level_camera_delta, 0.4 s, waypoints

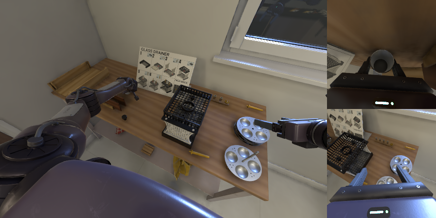R 368 349 230, -4 70 71, 100 0 6, 86. L -289 639 720, -44 67 60, -80 0 -60, 55. Base. Head 27 50. Camera 665, 0 77 63, 100 0 0

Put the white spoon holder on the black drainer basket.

R500500500 L500345500500500500497 B500500500
